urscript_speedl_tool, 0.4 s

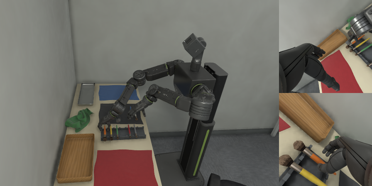R -171 1015 1130, 0 100 0, -99 0 -15, 30, tips 13 18 104, 18 61 105, 4 61 105, -11 61 102, -23 63 92. L 42 780 1003, 0 100 0, 98 0 22, 81, tips 13 10 103, 18 -89 104, 3 -90 105, -11 -90 102, -24 -88 86. Base. Camera 1069, 4 52 85, 100 -7 0

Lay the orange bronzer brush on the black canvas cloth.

speedl(in_tool([0.000, 0.002, 0.040, 0.00, 0.00, 0.00]), a=5) # right
rq_move(160) # right
set_thumb([0.000, 0.000, 0.000]) # right
set_index([0.000, 0.000, 0.000]) # right
set_middle([0.000, 0.000, 0.000]) # right
set_ring([0.000, 0.000, 0.000]) # right
set_little([0.000, 0.000, 0.000]) # right
speedl(in_tool([0.000, 0.000, 0.000, 0.00, 0.00, 0.00]), a=5) # left
rq_move(0) # left
set_thumb([0.000, 0.000, 0.000]) # left
set_index([0.000, 0.000, 0.000]) # left
set_middle([0.000, 0.000, 0.000]) # left
set_ring([0.000, 0.000, 0.000]) # left
set_little([0.000, 0.000, 0.000]) # left
set_base([0.000, 0.000, 0.000])
